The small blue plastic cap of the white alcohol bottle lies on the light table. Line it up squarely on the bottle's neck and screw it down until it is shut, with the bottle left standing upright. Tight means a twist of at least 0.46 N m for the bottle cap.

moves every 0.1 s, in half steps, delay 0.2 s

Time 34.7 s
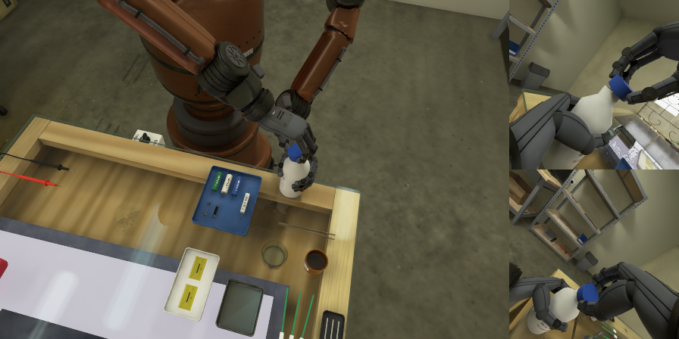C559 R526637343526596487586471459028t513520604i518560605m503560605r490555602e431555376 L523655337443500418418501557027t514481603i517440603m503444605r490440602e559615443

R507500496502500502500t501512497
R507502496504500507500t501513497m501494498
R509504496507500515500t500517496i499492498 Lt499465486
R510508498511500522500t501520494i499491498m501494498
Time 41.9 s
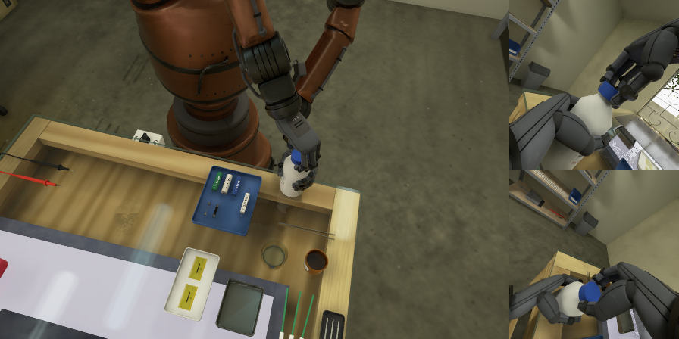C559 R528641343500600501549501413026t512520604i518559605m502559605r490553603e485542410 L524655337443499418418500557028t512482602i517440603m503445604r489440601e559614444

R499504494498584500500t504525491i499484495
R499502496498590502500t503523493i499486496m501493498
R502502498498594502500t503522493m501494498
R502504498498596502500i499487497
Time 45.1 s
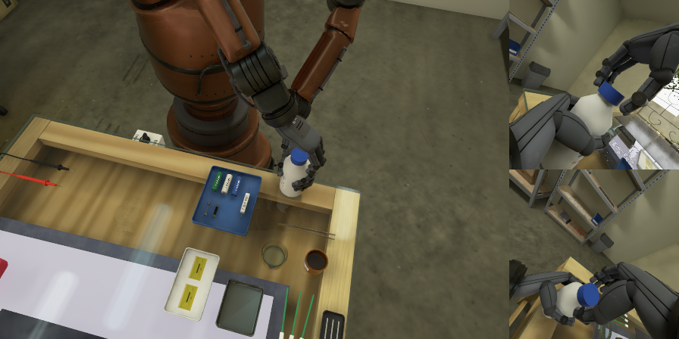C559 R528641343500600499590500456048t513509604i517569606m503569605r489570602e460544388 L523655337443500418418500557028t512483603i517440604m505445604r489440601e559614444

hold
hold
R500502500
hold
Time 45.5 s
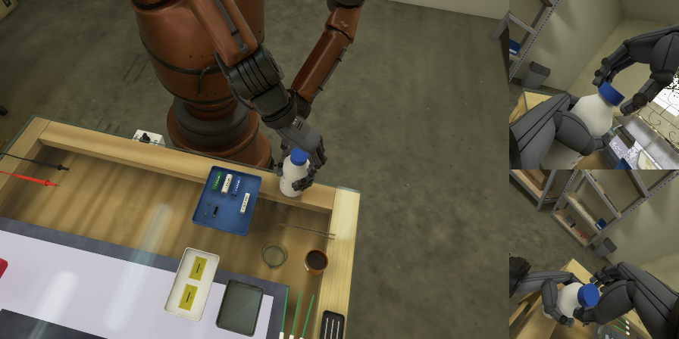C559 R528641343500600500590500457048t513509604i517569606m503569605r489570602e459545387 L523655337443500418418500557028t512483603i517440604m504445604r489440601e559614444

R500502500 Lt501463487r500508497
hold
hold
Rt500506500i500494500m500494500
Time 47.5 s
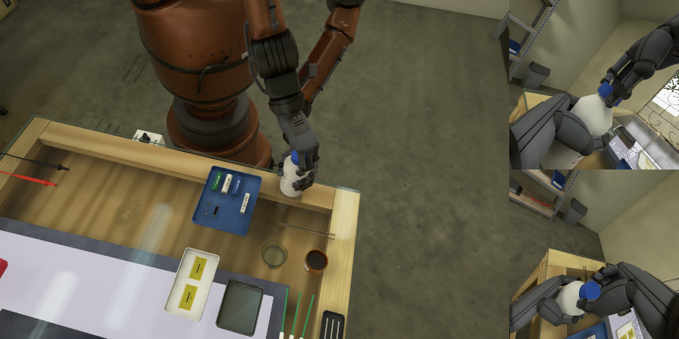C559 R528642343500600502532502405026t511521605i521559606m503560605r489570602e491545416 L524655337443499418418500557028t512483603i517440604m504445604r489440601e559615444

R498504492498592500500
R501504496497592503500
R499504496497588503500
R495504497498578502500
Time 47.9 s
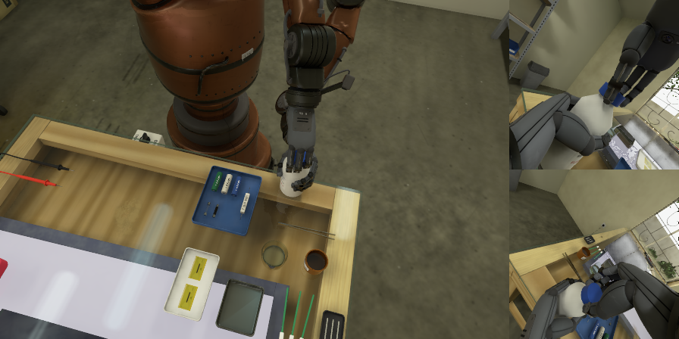C559 R529642343500600501470501405023t498523603i522555605m505563605r489570602e508572436 L523655337442499418418500558028t512483603i518440604m504445604r489441601e559615443

R493504497500562500500i497488496
R492504500500544502500i497491497
R492504500500524502500t522535486i498493498
Ri497494498m498478492
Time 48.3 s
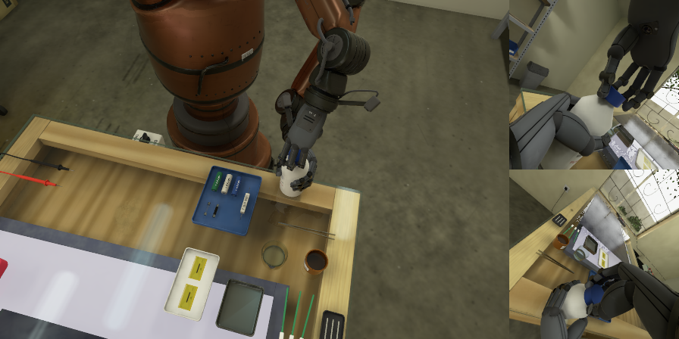C559 R529642342500600500438500421021t497524603i521551604m506564605r489570602e508583430 L523655337442500419419501558028t511483603i518441604m504446604r489441601e559614443

Rt524534487i498495498 Lt504463487i499519496
Rt524533487i497496498
Rt515519496i498498499m500487496
R494502501502500500500t501502500i500499500m501498500 Li499521495
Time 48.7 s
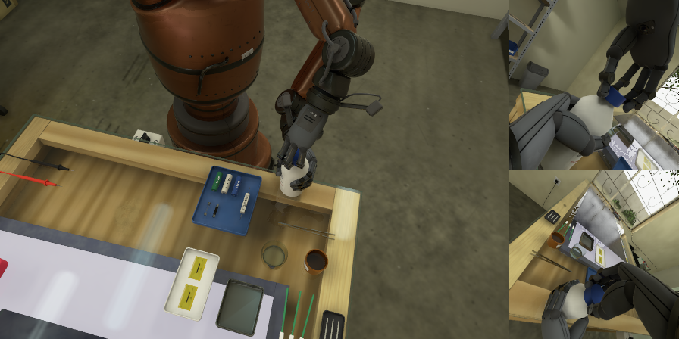C559 R529642342500600499437499423021t496525603i521552604m504564606r489570602e508583429 L523655337442500419419501558028t512483603i518440604m504446604r489441601e559614443

R494500501502498500500t500498500i500501500m501502500r500502500
R492500502502496502500t501496500i500504500m500503500r500504500
R492500502500490502500t505487500i501511500m500508499r500509500
R494498501500478502500t512482501i499519501m499514499r500511500
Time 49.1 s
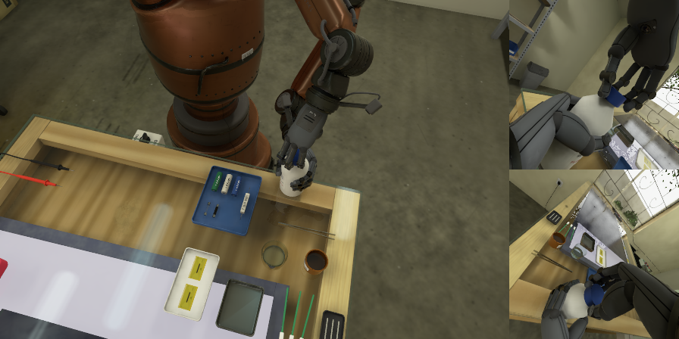C559 R528642342500600500439500421025t495522602i522553604m505567606r489571602e508582430 L523655337442500418418501558028t512483603i519440604m505446603r489441600e559615443

R496498501502456500500t513488501i496519500m499510499r500506500
R500498500502428500500t511495501i496510500m499501500r500499500
R500500500500412500500t506501501i496501500m499493500r500493500e488410511
R498502502500410500500t504501501i498497501m500492501r500491500
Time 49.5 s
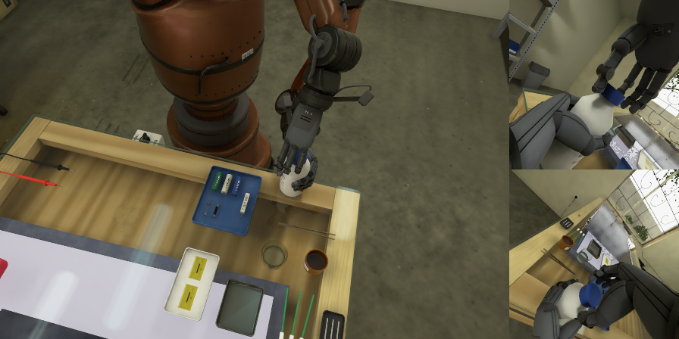C559 R528642342500600501468501405055t508508604i520572605m504578605r489580602e508574436 L523655337443499418418500557028t514483603i519440604m505446603r489441600e559615444

R496504501500412500500m500494500r500492500
R498502500500418500500
R502498500500428500500i500499500r500498500
R504494499498452500500
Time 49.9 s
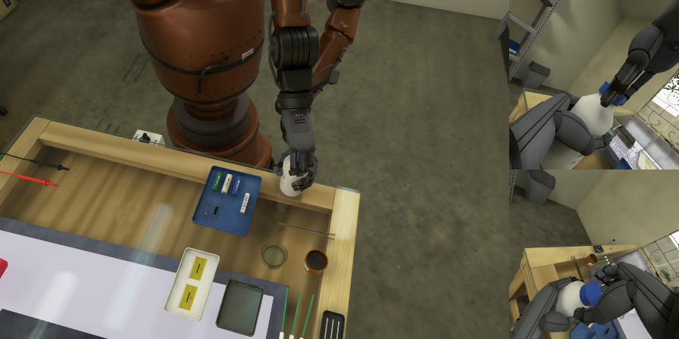C559 R527642343500600501536501407048t512509605i518570606m503569605r489570602e495548421 L523655337443499418418500557028t514483603i519440604m504446603r489441600e559615444

R504494499498478498500
hold
hold
Rt500501500i500499500m500497500
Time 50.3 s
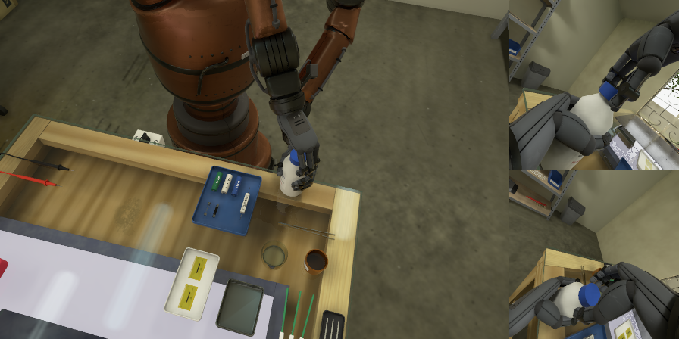C559 R528641343500600500550500414048t512509605i518569606m503569605r489570602e483542409 L523655337443499418418500557028t514483603i519440604m504446603r489441600e559615444

Rt502514500i500487500m500488501
Rt503527498i501485499m500486498
Rt505536492i501482496m500483494
Rt505538485i500482495m500483493
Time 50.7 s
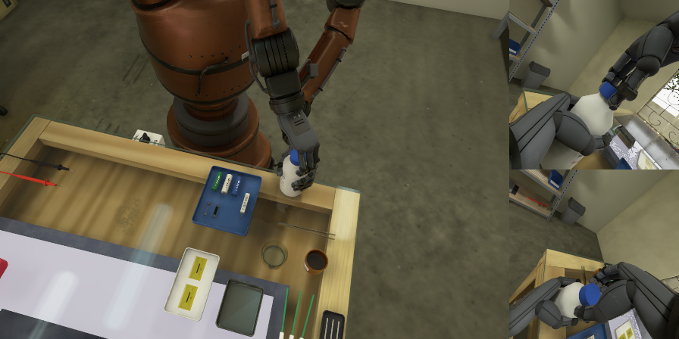C559 R528642343500600500550500414030t514518605i518560606m503560606r489570602e483542409 L523655337443499418418500557028t514483603i519440604m504446603r489441600e559615444

Rt505539483i499482495m501483493
Ri499483494m501483492
hold
Ri498483494
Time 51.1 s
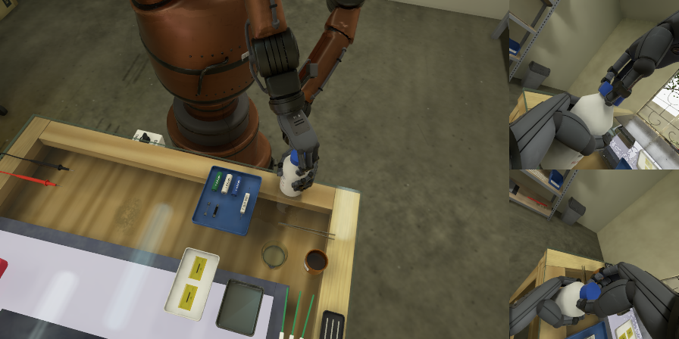C559 R528642343500600500550500414025t515521606i521558605m503560605r489570602e483542409 L523655337443499418418500557028t514483603i519440604m504446603r489441600e559615444

hold
Rt503537483m501484493
hold
R502500498500504500500
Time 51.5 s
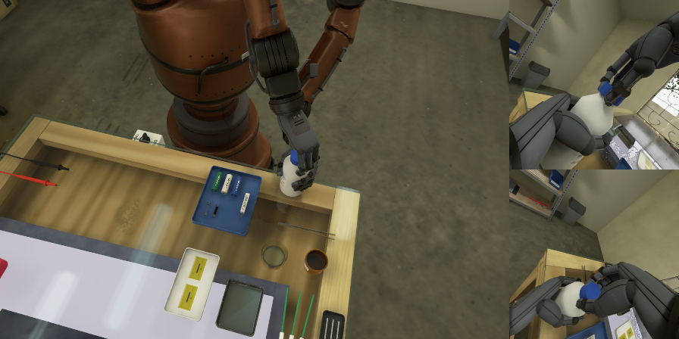C559 R528642343500600500550500414025t515521606i522557605m502559604r489570602e483542409 L523655337443499418418500557028t514483603i519440604m504446603r489441600e559615444

R500502498500522500500 Li498521494m500513494r502507498
R500504498500542502500
R500506498500560502500
R501504496498572500500
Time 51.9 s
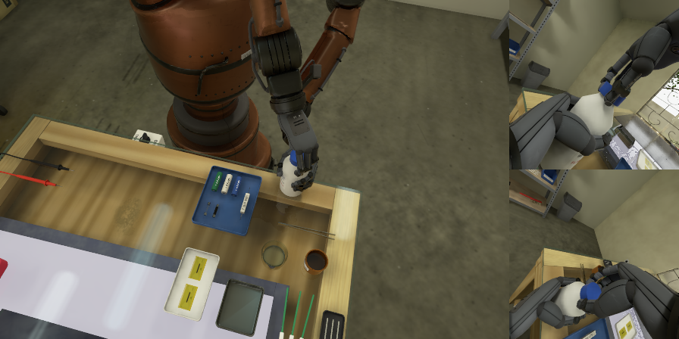C559 R528642343500600501537501407025t512521605i522557605m503561604r489570602e492546417 L523655337443499418418500557028t513483603i518440604m505446604r490441600e559615443

R501502496496576501500
R499502496496574501500
R497502497498568500500
R497502497498556500500
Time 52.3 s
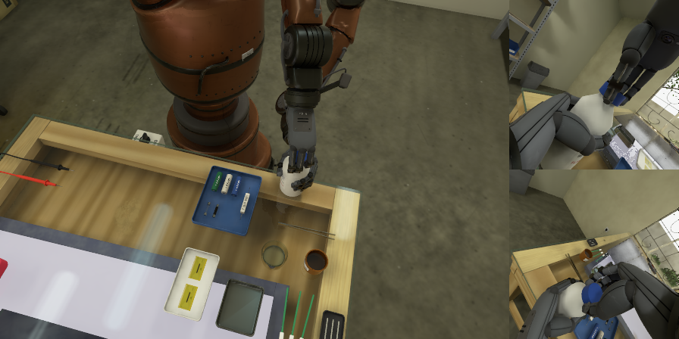C559 R528642343500600501487501401023t501523604i522554604m503562605r489570602e508570436 L523655337442500418418500558028t513483603i518441604m505446604r490441600e559615443

R495502497498540500500
R494502499500522502500
Rt524534487
R494500499500506500500i497491497
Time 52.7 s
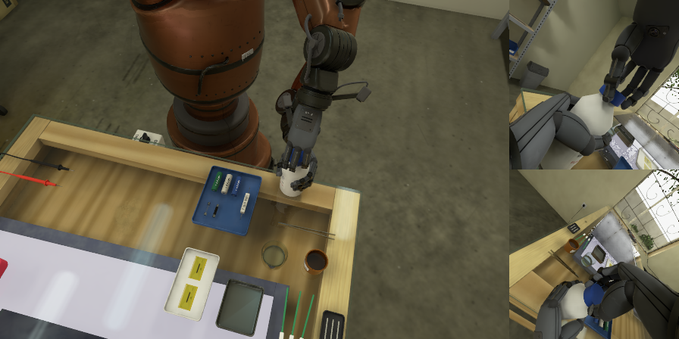C559 R529642342500600500461500408020t495524602i522551603m504563605r489570602e509579436 L523655337442500419419501558028t513483603i518441604m505446604r491441600e559614443

Rt525533487i497492497
hold
R494502501502510502500
R494502499502524502500
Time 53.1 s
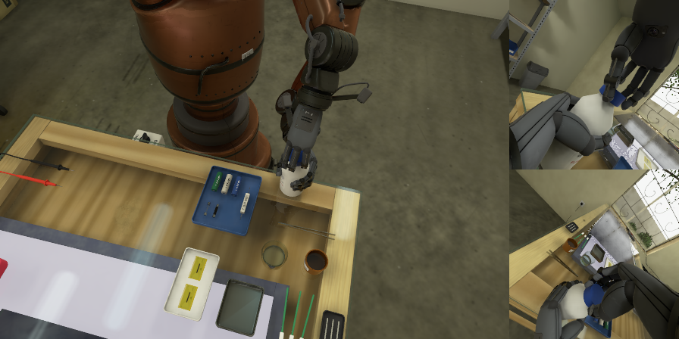C559 R529642342500600500460500408020t495524602i522551603m504563605r489570602e509579436 L523655337442500419419501558028t513483603i518441604m505446604r491441600e559614443

R494500499500528502500
hold
hold
R494502499
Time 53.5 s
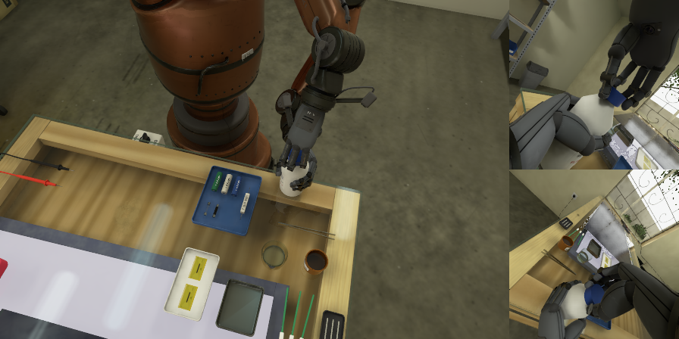C559 R529642342500600500450500413021t499524603i522551603m504564605r489570602e509581434 L523655337442500419419501558027t513483603i518441604m505446604r491441600e559614443

hold
Rt512520495i498496498m499488496 Lt501478495i499511498m499507497r500504499
R494500499500498500500t501502500i500499500m500499500 L505506503t500498500i500501500m500501500r500501500
R494500499502492500500t500498500i501502500m500502500r500502500 Lt500502500i500498500m500498500r500498500
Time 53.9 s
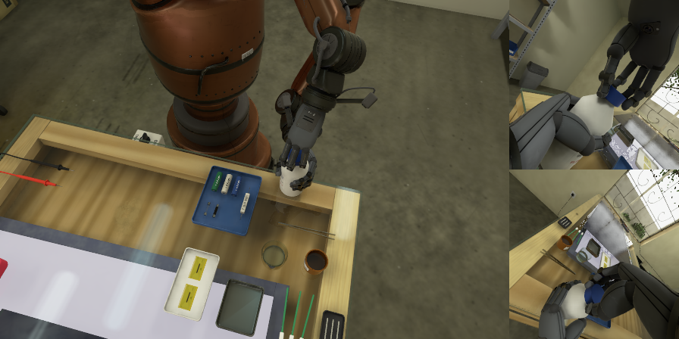C559 R529642342500600500450500413021t499524603i521551603m504564605r489570602e509581433 L523655337442500419419501558028t513484603i518441604m505446604r491441601e559614443

R494498501502490500500t501496500i501504500m500504500r500505500 L505504503t500503500i500497500m501496500r500496500
R496496501500490500500t504488500i501511501m500509500r500510500 L504500501t499507501i500491501m501486500r500491501
R498496500500490500500t509476499i499526501m500520500r500516500 Lt499520501i499476501m500472500r500481501
R500498500500492500500t512476500i495531500m499518500 L502496502t500527498i499475500m499468500r500476501
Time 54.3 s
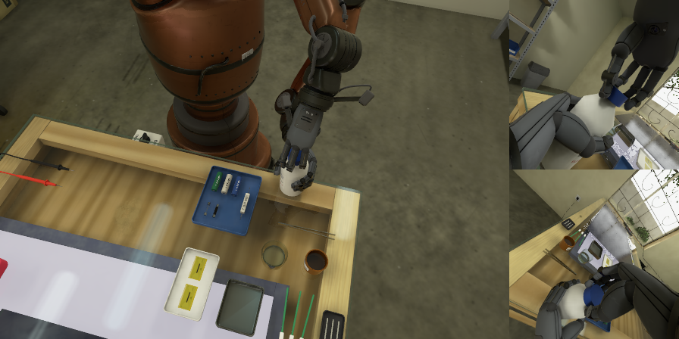C559 R528642342500600500457500410032t500518603i523555604m504568605r489574602e509579435 L523655337443500418418500557039t513489603i518436604m505440604r490437601e559614444

R500498500500494500500t509486501i496520501m499509500 Lt500517498i499481498m498478500
R498492502500496500500t506496501i496506500m499499500r500501500 Lt500506499i500493499m498491500r499491500
R498478502m500496500r500496500e501494506 Lr499495500
R497462503t502502500r500494500
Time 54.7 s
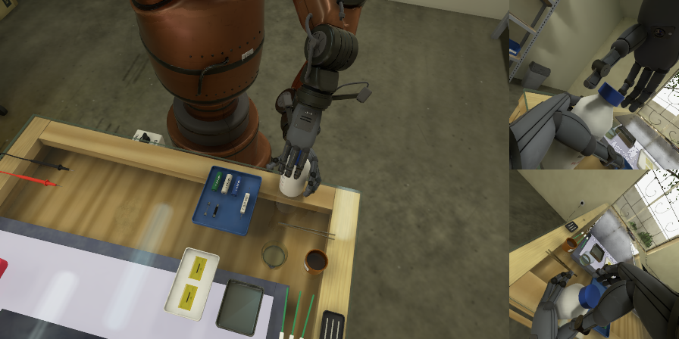C559 R528640342500600501461500408073t511497604i518582605m503583605r489587602e509577436 L523655337443500418418500557081t512512603i518410604m504410605r490413602e559614444

R490450502500498500500t501501500
R482444504500492500500
R475444507500484500500
R470448511500480500500 L504498511
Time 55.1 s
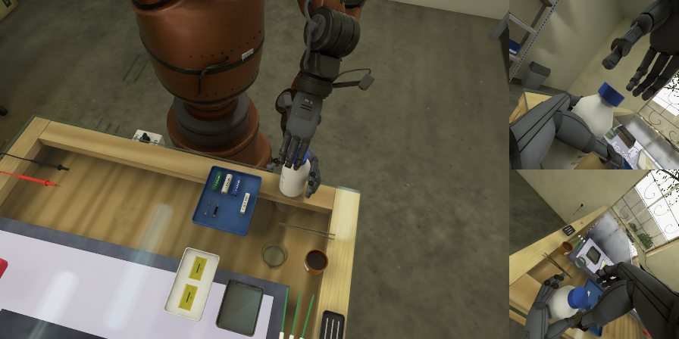C559 R526630343500600500465500406070t512498604i518581605m504581605r489581602e508571438 L523655337443500418418500557081t512511603i518411604m503410605r489410602e559614444

R462454514500478500500 L519494531
R456460514500478500500 L536488554
R452468514500478500500 L549484573
R450472515500480500500e474436512 L554482580
